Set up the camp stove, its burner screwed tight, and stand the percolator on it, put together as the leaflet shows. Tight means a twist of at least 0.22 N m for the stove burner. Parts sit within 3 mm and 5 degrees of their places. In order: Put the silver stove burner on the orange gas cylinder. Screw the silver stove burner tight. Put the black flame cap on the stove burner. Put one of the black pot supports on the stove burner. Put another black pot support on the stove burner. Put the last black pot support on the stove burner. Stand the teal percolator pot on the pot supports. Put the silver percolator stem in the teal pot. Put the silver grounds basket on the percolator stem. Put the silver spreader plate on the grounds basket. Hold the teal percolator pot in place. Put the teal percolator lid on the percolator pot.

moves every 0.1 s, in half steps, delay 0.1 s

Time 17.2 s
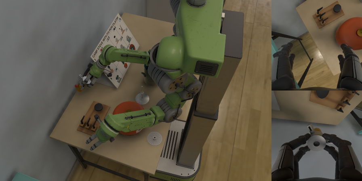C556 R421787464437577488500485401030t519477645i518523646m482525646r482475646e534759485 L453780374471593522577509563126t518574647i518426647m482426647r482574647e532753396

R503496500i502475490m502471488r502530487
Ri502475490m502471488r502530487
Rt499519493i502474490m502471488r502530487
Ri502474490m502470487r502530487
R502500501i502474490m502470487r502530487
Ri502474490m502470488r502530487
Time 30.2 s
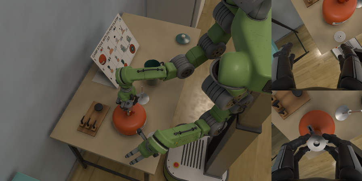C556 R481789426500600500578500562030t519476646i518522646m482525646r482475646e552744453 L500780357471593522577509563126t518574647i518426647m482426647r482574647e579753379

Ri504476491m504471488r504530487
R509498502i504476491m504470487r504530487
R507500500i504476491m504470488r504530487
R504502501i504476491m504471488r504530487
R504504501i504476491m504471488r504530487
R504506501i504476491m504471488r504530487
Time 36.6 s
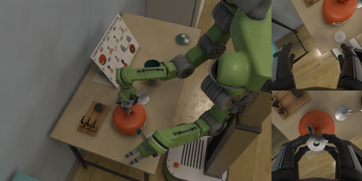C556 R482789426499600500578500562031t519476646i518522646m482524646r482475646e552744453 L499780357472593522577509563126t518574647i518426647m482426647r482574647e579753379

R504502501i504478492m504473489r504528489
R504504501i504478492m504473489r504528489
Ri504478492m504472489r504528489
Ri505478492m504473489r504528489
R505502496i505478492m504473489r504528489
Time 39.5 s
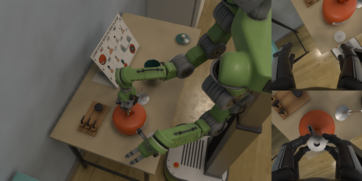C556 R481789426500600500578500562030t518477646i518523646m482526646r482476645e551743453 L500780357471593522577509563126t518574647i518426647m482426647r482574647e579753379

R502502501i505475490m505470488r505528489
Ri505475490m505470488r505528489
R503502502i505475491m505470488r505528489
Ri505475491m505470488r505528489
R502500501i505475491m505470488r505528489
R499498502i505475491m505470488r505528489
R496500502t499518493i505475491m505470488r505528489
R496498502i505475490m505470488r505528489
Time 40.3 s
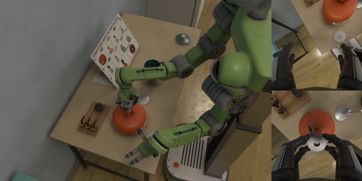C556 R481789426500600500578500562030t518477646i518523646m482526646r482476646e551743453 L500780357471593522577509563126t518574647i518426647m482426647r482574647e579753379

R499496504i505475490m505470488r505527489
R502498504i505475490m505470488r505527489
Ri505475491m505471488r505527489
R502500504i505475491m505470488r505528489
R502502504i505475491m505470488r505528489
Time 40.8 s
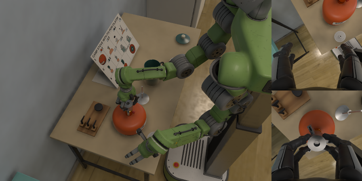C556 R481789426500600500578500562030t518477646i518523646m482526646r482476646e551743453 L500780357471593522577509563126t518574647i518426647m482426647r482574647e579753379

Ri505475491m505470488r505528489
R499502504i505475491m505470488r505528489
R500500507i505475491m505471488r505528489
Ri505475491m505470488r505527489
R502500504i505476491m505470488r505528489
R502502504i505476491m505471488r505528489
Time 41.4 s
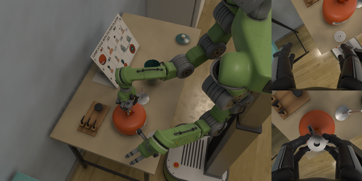C556 R481789426500600500578500562030t519477646i518523646m482526646r482476646e551743453 L500780357471593522577509563126t518574647i518426647m482426647r482574647e579753379

Ri505476491m505471488r505528489
R503504502i505475491m505471488r505527489
Ri505475491m505470488r505528489
R502502507i505475490m505470488r505528488
R501500508i505475490m505470488r505528488
R500500510i505475491m505470488r505528489
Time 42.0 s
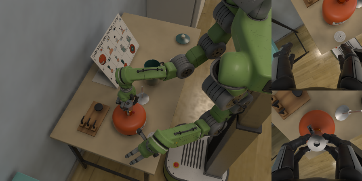C556 R481789426500600500578500562030t519477646i518523646m482525646r482476646e552743453 L500780357471593522577509563126t518574647i518426647m482426647r482574647e579753379

R502496511i505475491m505470488r505528489
R504498508i505475490m505470487r505528488
R504500505i505476491m505470488r505529488
R505502504i505476491m505470488r505529488
Ri505476491m505471488r505529488
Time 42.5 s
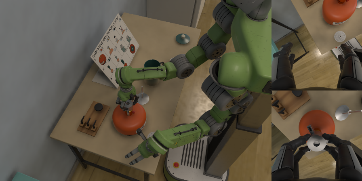C556 R481789426500600500578500562030t519476646i518523646m482525646r482475646e552744453 L500780357471593522577509563126t518574647i518426647m482426647r482574647e579753379

R505504504i505476491m505470488r505529488
R504504505i505476491m505471488r505529488
R505502506i505476491m505470488r505529488
R506500505i505476491m505470488r505529488
R505502504i505476491m505471488r505529488
R505504504i505476491m505471488r505529488
R503504502i505476491m505471488r505529488
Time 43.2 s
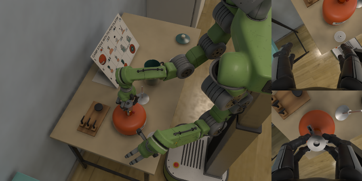C556 R481789426500600500578500562030t519476646i518523646m482525646r482476646e552744453 L500780357471593522577509563126t518574647i518426647m482426647r482574647e579753379

Ri505476491m505471488r505529488
Ri505476491m505471488r505529488
Ri505476491m505471488r505529488
Ri505476491m505471488r505529488
Ri505476491m505471488r505529488
R503504502500504500500i505476491m505471488r505529488
R504504501500508500500i505476491m505471488r505529488
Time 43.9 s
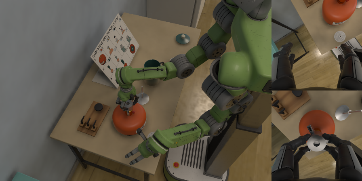C556 R481789426500600500579500561030t519476646i518523646m482525646r482476646e552744453 L500780357471593522577509563126t518574647i518426647m482426647r482574647e579753379

R504504501500520500500i505476491m505471488r505529488
R503504502500536500500i505476491m505471488r505529488
R503504502500564500500i505476491m505471488r505529488
R503504502498592499500i505476491m505471488r505529488
R503504502498606499500i505476491m505471488r505529488
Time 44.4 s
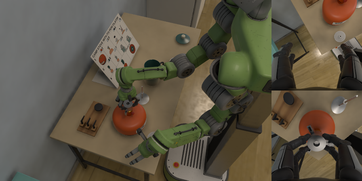C556 R481789426500600500598500520030t519476646i518523646m482525646r482476646e552742453 L500780357471593522577509563126t518574647i518426647m482426647r482574647e579753379

R503504502500612500500i505476491m505471488r505529488
R503504502500614500500i505476491m505471488r505529488
R502504501500612500500i505476491m505471488r505529488
R502504501500612500500i505476491m505471488r505529488
R502504501500614500500i505475491m505470488r505528488
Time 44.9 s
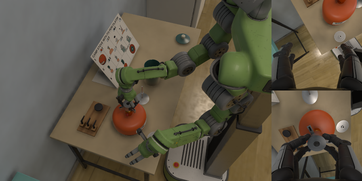C556 R482789426500600500568500427030t519476646i518523646m482525646r482476646e553739453 L500780357471593522577509563126t518574647i518426647m482426647r482574647e579753379

R502504501497614500500i505475491m505470488r505529488e503496502
R500504503499612502500i505475491m505470488r505529488
R500504503500612500500i505475491m505470488r505529488
R502504504500612500500i505475490m505470487r505528488
R502504504500612500500i505475491m505470488r505528488
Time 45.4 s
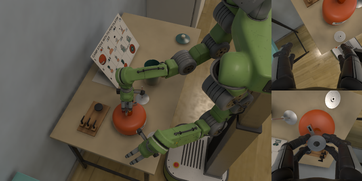C556 R482789426500600500473500404030t519477646i518523646m482525646r482476646e553736453 L500780357471593522577509563126t518574647i518426647m482426647r482574647e579753379

R502504504500614500500i505475491m505470488r505528488
R502504504500614500500t498519493i505475490m505470487r505529488
R502504504500612500500i505475490m505470487r505529488e502494501
R502504504500612500500i505475490m505470487r505529488
R502504504500612500500i505475490m505470487r505529488
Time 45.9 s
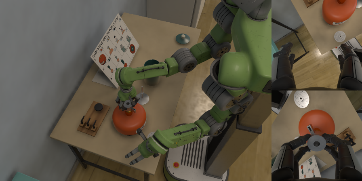C556 R482789425500600500403500474030t518476646i518523646m482525646r482476646e553732453 L500780357471593522577509563126t518574647i518426647m482426647r482574647e579753379

R504504505500614500500i505475491m505470488r505529488
R504504505500614500500i505475491m505470488r505529488
R504504505500612500500i505475490m505470487r505529488
R504504505500612500500i505475490m505470487r505529488
R504504505500612500500i505475490m505470488r505529488e503492500
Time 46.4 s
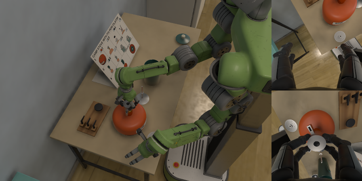C556 R481789426500600500428500569030t518476646i518523646m482525646r482476646e553727454 L500780357471593522577509563126t518574647i518426647m482426647r482574647e579753379

R505504504500612500500i505475490m505470488r505529488
R505504504500600500500i505475491m505470488r505529488
R505504504500582500500i505475490m505470487r505529488
R505504504500552500500i505475490m505470488r505529488
R505504504501522498500i505475490m505470487r505529488
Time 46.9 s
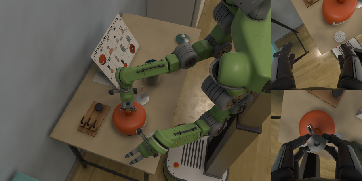C556 R481789426500600500496500600030t518476646i518523646m482525646r482476646e554725454 L500780357471593522577509563126t518574647i518426647m482426647r482574647e579753379

Ri505475490m505470487r505529488
Ri505475490m505470487r505529488
R502498501500500500500i505475490m505470487r505529488
Ri505475490m505470487r505529488
Ri505475490m505470487r505529488
Ri505475490m505470487r505529488
Ri505475490m505470487r505529488
Ri505475490m505470488r505529488
Ri505475490m505470488r505529488
Ri505475490m505470487r505529488
Ri505475490m505470487r505529488
Rt499512496i503485495m503481494r503518494
Rt500502499i501497499m501497499r501503499
Rt500499500i500501500m500501500r500499500
Rt500499500i500501500m500501500r500499500
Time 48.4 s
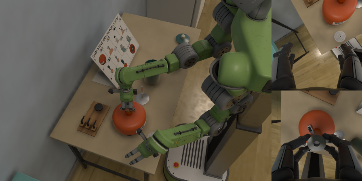C556 R481789426500600500501500600034t519475646i518525646m482527646r482474646e553724453 L500780357471593522577509563126t518574647i518426647m482426647r482574647e579753379

Rt500498500i500501500m500501500r500499500
Rt500498500i500502500m500502500r500498500
Rt499496500i500504500m500504500r500497500
Rt499496500i500504500r500497500
Rt500498500i500502500m500501500
Ri500503500
R503496502500492500500t500499500m500500501
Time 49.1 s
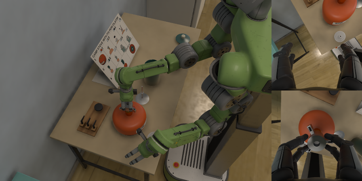C556 R481789426500600500501500600043t518470646i518529646m482531646r482470646e553724453 L500780357471593522577509563126t518574647i518426647m482426647r482574647e579753379

R504492501500472500500r500499500
R504488501499446502500m500501500
R503492502500418500500t500499501
R503496502500398500500
R502498501500392500500
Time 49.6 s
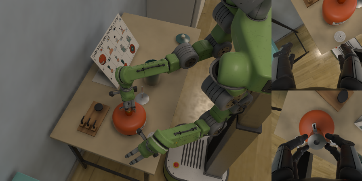C556 R482788426500600500455500589046t518468646i518531646m482531646r482469646e554726454 L500780357471593522577509563126t518574647i518426647m482426647r482574647e579753379

R502500501500392500500
R502498501500392500500e498522499 Le500498500
R503498502500392500500
R503500502500390500500
R502498501500390500500
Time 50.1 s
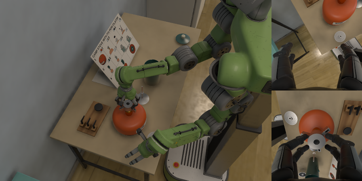C556 R482788426500600500400500509047t518468647i518531646m482532646r482469646e553730454 L500780357471593522577509563126t518574647i518426647m482426647r482574647e579753379

R502500501500392500500
R503498500500392500500
R502498501500392500500
R502498501500392500500
R503500502500392500500
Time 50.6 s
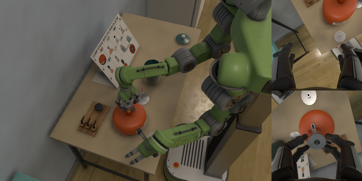C556 R481788426500600500439500421047t518468647i518531646m482532646r482469646e553734453 L500780357471593522577509563126t518574647i518426647m482426647r482574647e579753379

R504500501500390500500
R502498501502390501500
R502498501500392500500
R502498501500392500500
R502500501500392500500
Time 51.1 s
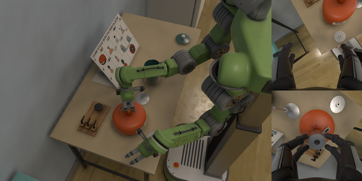C556 R482788426500600500535500406047t518468647i518531646m482532646r482469646e553737453 L500780357471593522577509563126t518574647i518426647m482426647r482574647e579753379

R503500500500392500500
R503500500500398500500
R503504502499414502500
R503506502499438502500t500505499i500496500m500496500r500504500
R503504502500468500500m500495500
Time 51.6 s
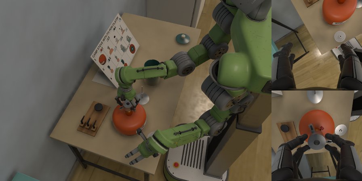C556 R482789426500600500595500468047t518468647i518531646m482532646r482469646e553740453 L500780357471593522577509563126t518574647i518426647m482426647r482574647e579753379

Rt500505500i500496500
Rt500504500i500496500m500495500r500504500
R502500501t500504500i500496500r500499500
Rt500499500m500495500e501512498
Rt500503499i500496499m500495499r500505499
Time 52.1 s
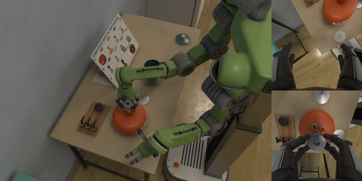C556 R482789426500600500597500476036t518474647i518526646m482527647r482471646e552740453 L500780357471593522577509563126t518574647i518426647m482426647r482574647e579753379

Rt500515495i500480493m500479493r500522493
Rt500526490i500466485m500466485r500536485
Rt500529487i500461480m500461481r500540481
R502498501502510501500t500526489i500462482m500463483r500537483
R503498500502532501500t500523490i500465484m500465484r500535485
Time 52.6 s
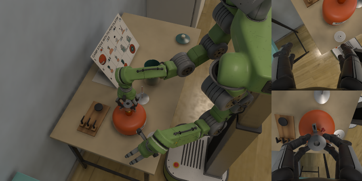C556 R481789426500600500596500473030t519478645i518524645m482525645r482475645e552740453 L500780357471593522577509563126t518574647i518426647m482426647r482574647e579753379

R503498500499558502500t500521491i500468486m500467486r500532486
R502498501499586502500t499520492i500469487m500469487r500531487e503496502
R502498501500606500500i500470488m500470488r500530488
R502498501500614500500t499519493i500471488m500471488
R502498501500616500500m500472489r500529489
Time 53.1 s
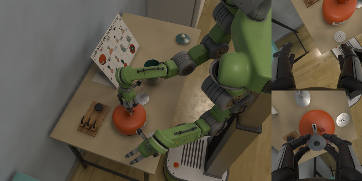C556 R482789426500600500548500412030t519478646i518524646m482524646r482475646e553738453 L500780357471593522577509563126t518574647i518426647m482426647r482574647e579753379

R502498501500616500500
R502498501500616500500t500518493i500472489r500528489e500488500
R500498503500616500500i500473489m500473489
R500498503500616500500m500473490r500527490
R500498503499616502500
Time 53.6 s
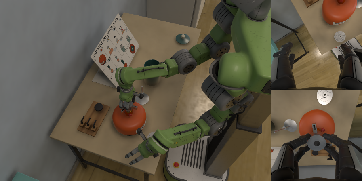C556 R482789426500600500446500416030t519477646i518524646m482524646r482475646e553734453 L500780357471593522577509563126t518574647i518426647m482426647r482574647e579752379

R500498503499616502500e502488501
R502498504500616500500
R502498504500614500500
R502498504499616502500
R502498504499616502500e502490501
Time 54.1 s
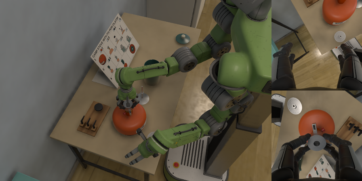C556 R481789425500600500400500507030t519477646i518524646m482524646r482475646e554730453 L500780357471593522577509563126t518574647i518426647m482426647r482574647e579752379

R502498504499616502500
R502498504500616500500t499517494i501473490m501474490r501527490
R502498504500616500500
R505498504499614502500
R505498504499616502500
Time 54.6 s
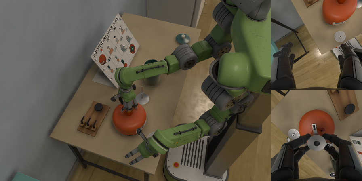C556 R481789426500600500458500591031t519477646i518524646m482524646r482475646e554726453 L500780357471593522577509563126t518574647i518426647m482426647r482574647e579752379

R505498504500608500500i501474489m501474490r501526490e500488500
R503498502500590500500i501474490m501475491r501526491
R503498502500566500500
R503498502500534500500
Rt499517494i501475490m501475491r501526490
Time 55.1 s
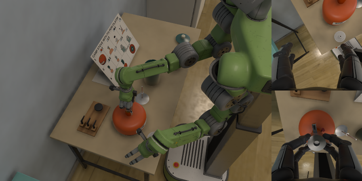C556 R481789426500600500528500596031t519477646i518524646m482524646r482474646e553723453 L500780357471593522577509563126t518574647i518426647m482426647r482574647e579752379

Ri501475490m501476491r501526490
Ri501475490m501476491r501526490
Rt500510497i501484495m501485495r501516495
Rt500502500i500497500m500497500r500503500
Rt500499500i500501500m500501500r500499500
Rt500499500i500501500m500501500r500499500
Rt500499500i500501500m500502500r500499500
Rt500498500i500502500m500502500r500498500
R504500501t500495500i500505500m500505500r500496500
Rt499494500i500506500m500505500r500495500
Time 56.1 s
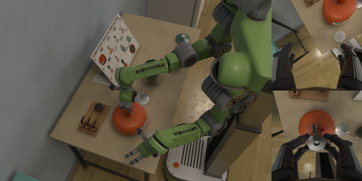C556 R481789426500600500528500596040t519472647i518528646m482528646r482471646e553723453 L500780357471593522577509563126t518574647i518426647m482426647r482574647e579752379

Ri500504500r500494500
Rt500499500m500504501
R502498501500492500500r500496501
R502492501500470500500
R500488500499442502500m500503500r500502500
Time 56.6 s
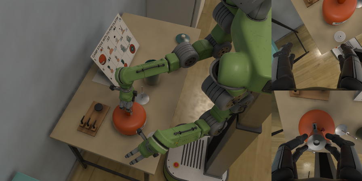C556 R482789426500600500518500598047t519469647i518532646m482533647r482465647e553723453 L500780357471593522577509563126t518574647i518426647m482426647r482574647e579752379

R502490501499414502500m500499500r500504500
R502496501500394500500
R502500501502388501500e498522499 Le500498500
R502498501502386501500
R504500501500386500500
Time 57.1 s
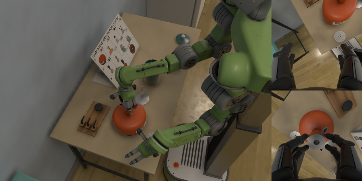C556 R481788426499600500432499573047t519469647i518532646m482532647r482468647e554727453 L500780357472593522577509563126t518574647i518426647m482426647r482574647e579752379

R503498500500386500500
R502498501500386500500
R502498501500386500500
R503500502500386500500
R503500502502386501500
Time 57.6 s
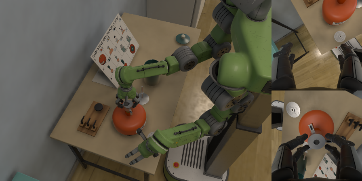C556 R481788426500600500403500477047t519469647i518532646m482532647r482468647e554731453 L500780357471593522577509563126t518574647i518426647m482426647r482574647e579752379

R502498501502386501500
R502498501500386500500
R502498501500500500500
hold
hold
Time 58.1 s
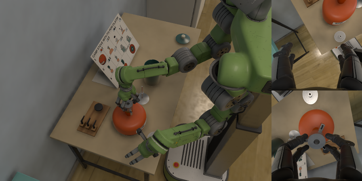C556 R481788426499600500421500438047t519469647i518532646m482532647r482468647e553732453 L500780357471593522577509563126t518574647i518426647m482426647r482574647e579752379

hold
hold
R503500502500504500500m500499500r500501500
R502504501500522500500t500505500i500495500m500495500r500505500
R502508501498544499500
R502506501498572499500t500505500i500495500m500495500r500505500
